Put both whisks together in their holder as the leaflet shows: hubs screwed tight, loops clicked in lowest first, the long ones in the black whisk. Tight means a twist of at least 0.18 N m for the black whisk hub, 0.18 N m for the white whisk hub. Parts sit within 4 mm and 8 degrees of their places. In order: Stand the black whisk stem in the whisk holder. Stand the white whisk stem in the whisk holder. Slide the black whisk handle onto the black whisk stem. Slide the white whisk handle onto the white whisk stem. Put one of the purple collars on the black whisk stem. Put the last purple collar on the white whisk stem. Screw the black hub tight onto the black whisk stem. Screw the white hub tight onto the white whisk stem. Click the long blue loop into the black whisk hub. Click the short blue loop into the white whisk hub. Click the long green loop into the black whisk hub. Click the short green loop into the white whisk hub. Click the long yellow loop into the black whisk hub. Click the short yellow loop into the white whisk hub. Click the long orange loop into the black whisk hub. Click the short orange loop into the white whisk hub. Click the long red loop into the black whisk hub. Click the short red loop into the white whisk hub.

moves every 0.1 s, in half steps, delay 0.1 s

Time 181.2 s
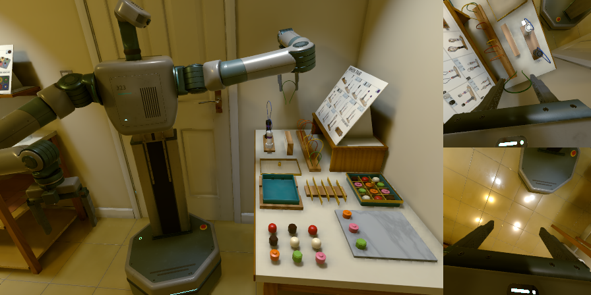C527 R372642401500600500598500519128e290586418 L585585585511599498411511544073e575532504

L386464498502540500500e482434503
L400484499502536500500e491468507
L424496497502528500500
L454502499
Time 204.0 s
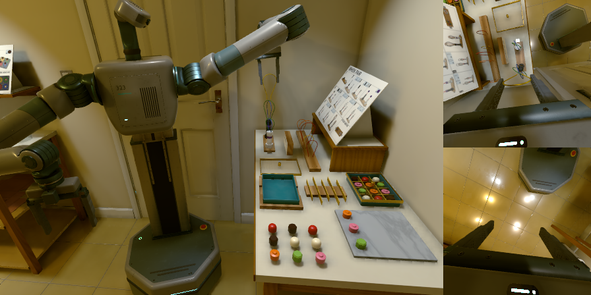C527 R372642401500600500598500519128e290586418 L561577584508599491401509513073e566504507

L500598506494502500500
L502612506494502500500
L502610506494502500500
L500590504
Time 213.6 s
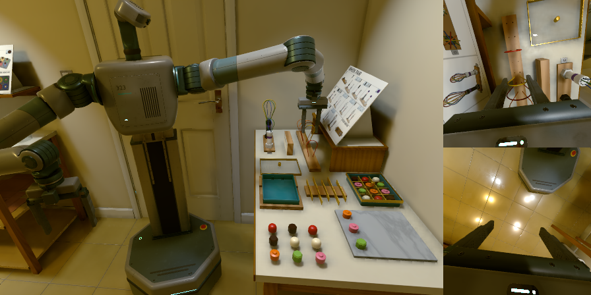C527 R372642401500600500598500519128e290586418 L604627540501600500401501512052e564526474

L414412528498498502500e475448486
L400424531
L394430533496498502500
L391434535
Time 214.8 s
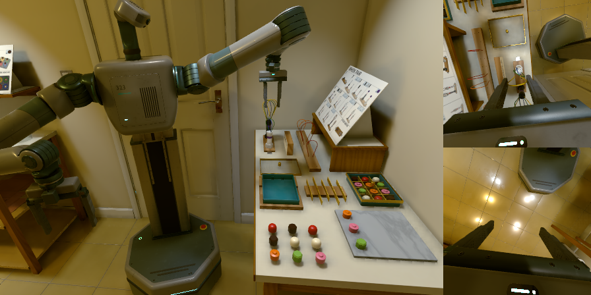C527 R372642401500600500598500519128e290586418 L558599554500600495400501509052e558506478

hold
hold
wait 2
L498500504
hold
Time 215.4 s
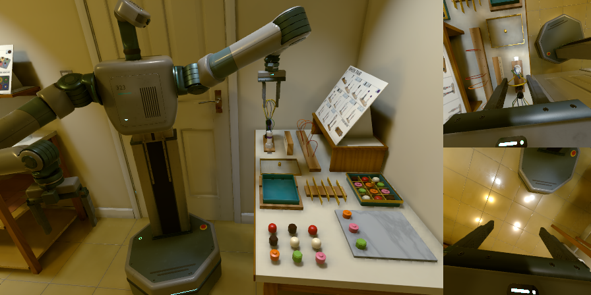C527 R372642401500600500598500519128e290586418 L557599554499600495400500509052e558506478

hold
hold
L498520502498500500500
L498546502498498500500
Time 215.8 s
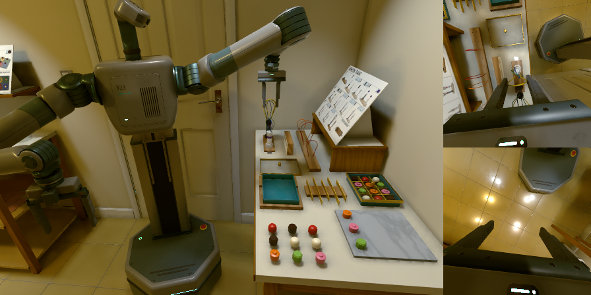C527 R372642401500600500598500519128e290586418 L557599555500600495400500509052e558506478

L500576502496498500500
L500590502494498500500
L500580502
L498558502
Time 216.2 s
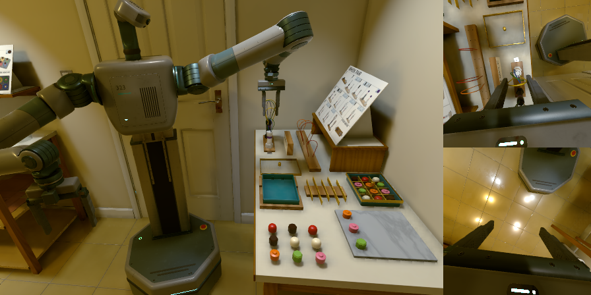C527 R372642401500600500598500519128e290586418 L558612555499600492400500508052e562510482

L498530502
hold
hold
hold
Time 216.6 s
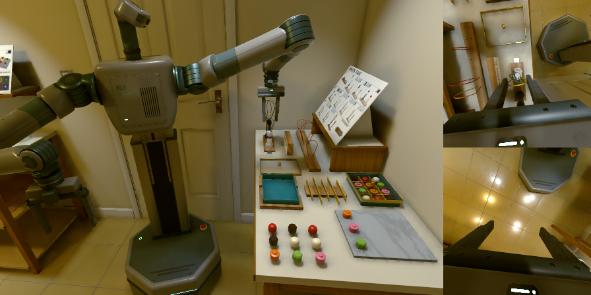C527 R372642401500600500598500519128e290586418 L558618555500600492400500508052e565512486

hold
L498502502500498500500
L498506500
L498512500
L498516502
hold
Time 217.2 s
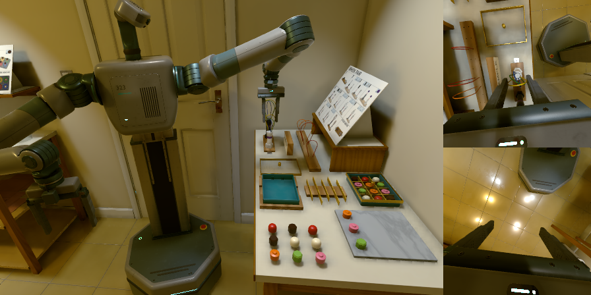C527 R372642401500600500598500519128e290586418 L558619554500600492400500507052e565513486

L498506502
hold
hold
hold
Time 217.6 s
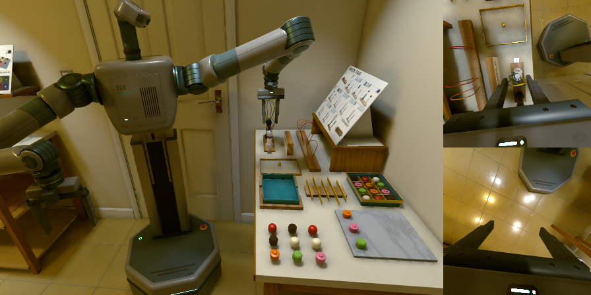C527 R372642401500600500598500519128e290586418 L558621554500600492400500507052e565513487

hold
L498506502
L498516502
L498524502
L498524502
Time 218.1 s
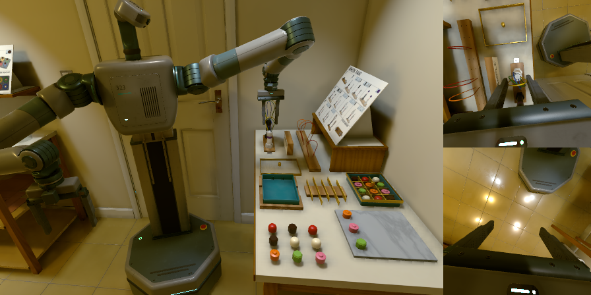C527 R372642401500600500598500519128e290586418 L557623554500600492400500507052e566514487

hold
hold
L500506502
L500494502
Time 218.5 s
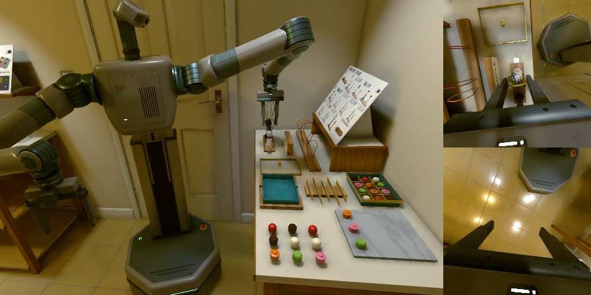C527 R372642401500600500598500519128e290586418 L557623554500600492400500507052e566514488

L500486502
L500480500
hold
L498488502
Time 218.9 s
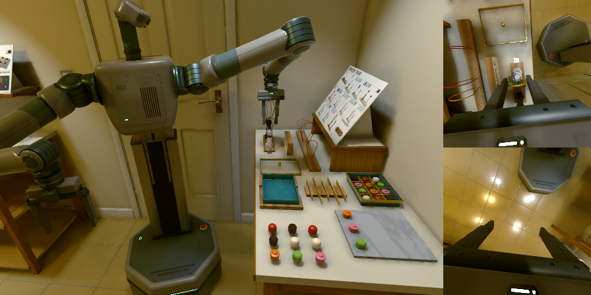C527 R373642401500600500598500519128e290586418 L557622555499600492400500507052e566514487

hold
hold
hold
L498510502
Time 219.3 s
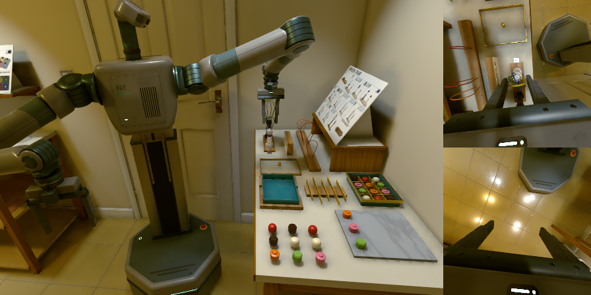C527 R372642401500600500598500519128e290586418 L557621555499600492400500507052e565513487

L498518500
L498518500
L498508502500500498510
hold
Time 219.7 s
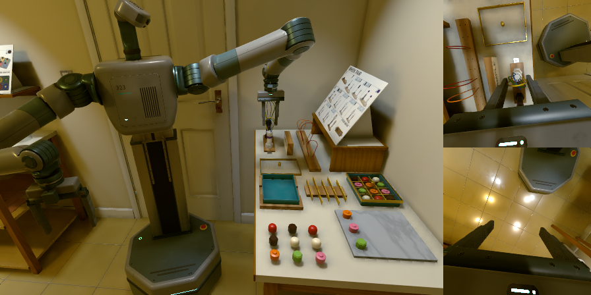C527 R372642401500600500598500519128e290586418 L557623554499600492400500507052e566514487

hold
hold
L500494502
L500478502
L500454504
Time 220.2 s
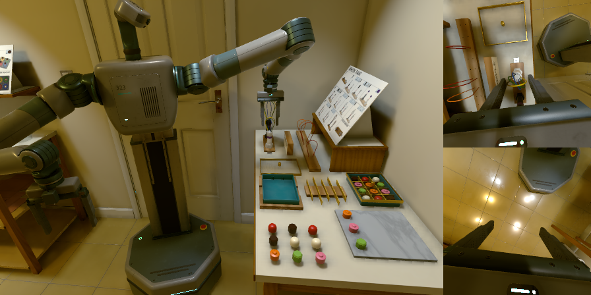C527 R372642401500600500598500519128e290586418 L557624555500600492400501507062e566514488

L498422506
L503402508
L533412512500500498500
L569440517502502496521
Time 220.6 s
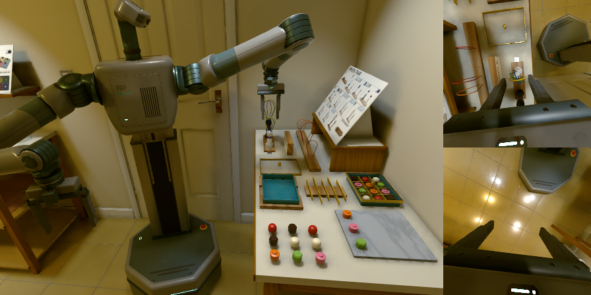C527 R372642401500600500598500519128e290586418 L558613555500600492400501507062e563510484

L601476519504502494500
L617502520504504494500
L619520520505504492500
L619530520505504492500
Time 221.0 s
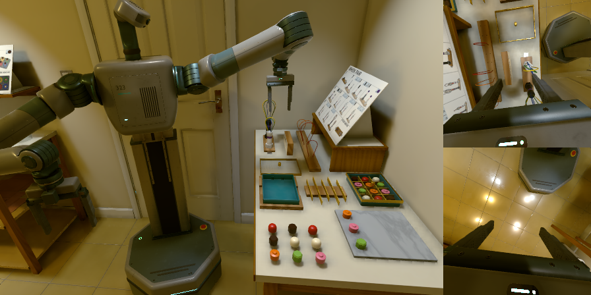C527 R372642401500600500598500519128e290586418 L572606558502600494400503508083e563510483

L615538520505502490500
L611546520505502490500e522530530
L607554517505502490500e522532534
L599560517505502490500
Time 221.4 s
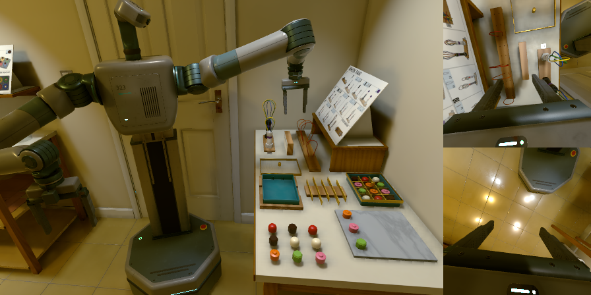C527 R372642401500600500598500519128e290586418 L593612561506600497401506510083e567516487

L569564513
L538564507
L514564501
L506560500
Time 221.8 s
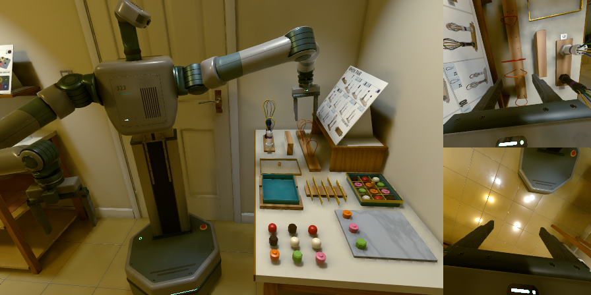C527 R373642401500600500598500519128e290586418 L606623563509600499401509511083e570522493

L504552500
L502542502
L500526502
hold
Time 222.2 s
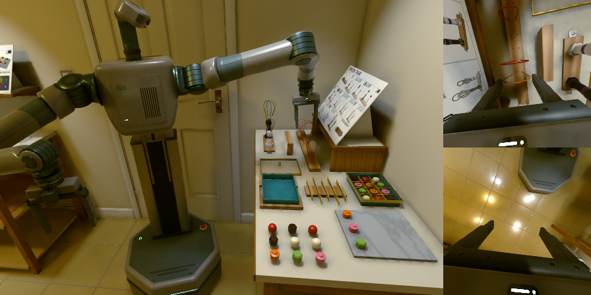C527 R372642401500600500598500519128e290586418 L608633563510600499401510511083e572526495

hold
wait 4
L498498500
hold
hold
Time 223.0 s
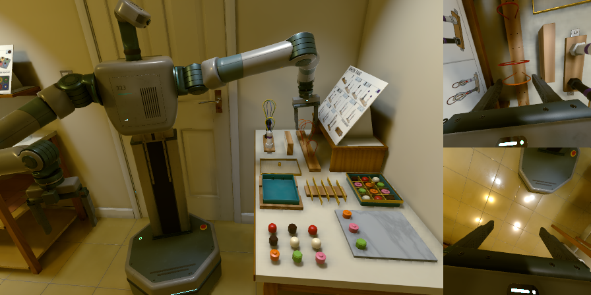C527 R372642401500600500598500519128e290586418 L608635563510599499401510511083e572526496

L498498494
L497498488500500500460
L497498488500502500460
L497498492500500500460
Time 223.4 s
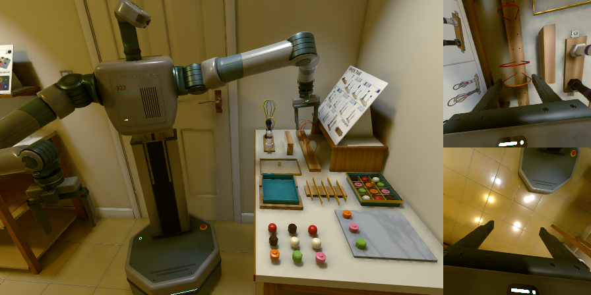C527 R372642401500600500598500519128e290586418 L608635562510599499401510511073e572526495

L498498498498500500490
L498498500498500500490
L498498500498500500490
hold
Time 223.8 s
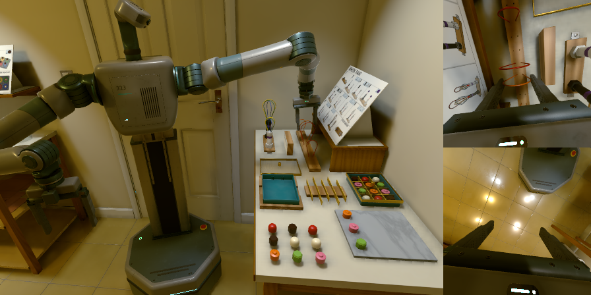C527 R372642401500600500598500519128e290586418 L608635561510600499401510511073e572526494

hold
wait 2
L498474500
L498448498
L498408498
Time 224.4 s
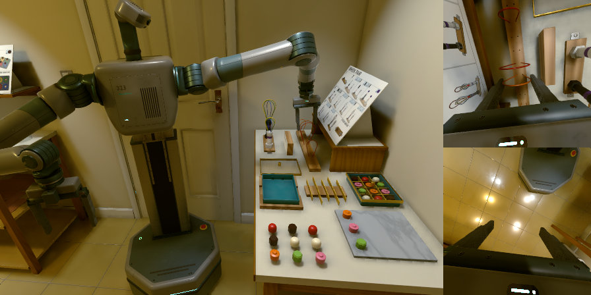C527 R373642401500600500598500519128e290586418 L608634561510600498401510511073e572526494

L494382502e478456468
L483374509500496500500e478452476
L473376518498492500500
L454384527498484502500
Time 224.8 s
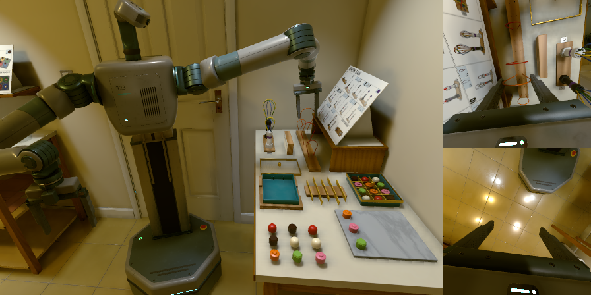C527 R372642400500600500598500519128e290586418 L607614561510599499401510510073e568519490

L438390534498478502500
L425396539496472502500
L421398541496472500500
L419400543496470500500
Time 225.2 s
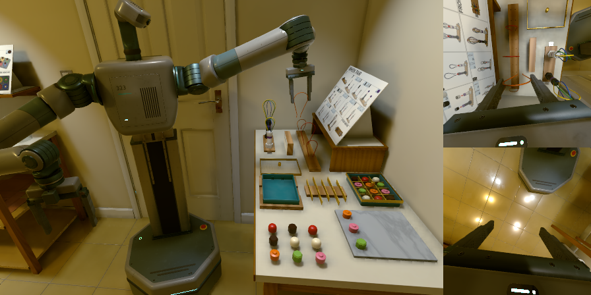C527 R372642401500600500598500519128e290586418 L596595566510599498401510497073e565512488

L419404545496470500500
L415410546496468502500e492468526
L408422550494466502500
L398442555494464502500
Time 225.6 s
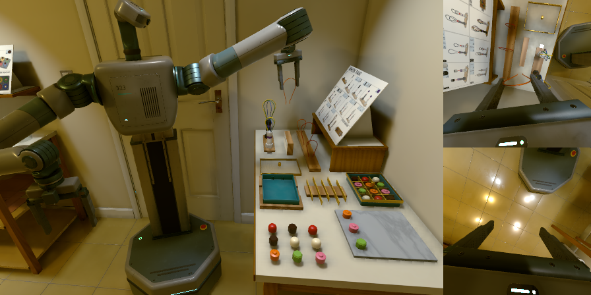C527 R372642401500600500598500519128e290586418 L582579574511599498403511478073e564507491

L392464557496462500500
L404484552496466500500
L423496541498472500500
L454500525
